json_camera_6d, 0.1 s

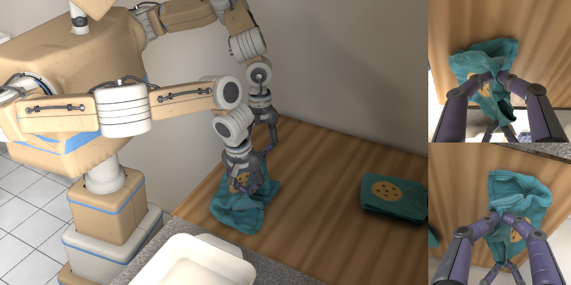R 83 116 1050, 19 69 70, -92 -12 37, 0, tips 0 -5 147, 0 10 148. L 130 32 1166, 8 89 45, 95 7 -31, 0, tips 0 3 145, 0 -14 145. Base. Camera 1720, 0 -81 -58
{"right": {"position": [0.083, 0.116, 1.050], "rotation": [-0.336, 0.714, -0.614, -0.923, -0.118, 0.367], "gripper": 0.000, "thumb": [0.000, -0.005, 0.147], "index": [0.000, 0.010, 0.148]}, "left": {"position": [0.130, 0.032, 1.166], "rotation": [0.305, -0.447, 0.841, 0.949, 0.073, -0.306], "gripper": 0.000, "thumb": [0.000, 0.003, 0.145], "index": [0.000, -0.014, 0.145]}, "base": [0.000, 0.000, 0.000]}

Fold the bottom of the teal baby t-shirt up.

{"right": {"position": [0.064, 0.073, 1.026], "rotation": [-0.284, 0.719, -0.635, -0.930, -0.045, 0.365], "gripper": 0.000, "thumb": [0.000, 0.030, 0.121], "index": [0.000, -0.039, 0.108]}, "left": {"position": [0.112, -0.013, 1.144], "rotation": [0.337, -0.442, 0.832, 0.934, 0.041, -0.356], "gripper": 0.000, "thumb": [0.000, -0.027, 0.123], "index": [0.000, 0.031, 0.114]}, "base": [0.000, 0.000, 0.000]}
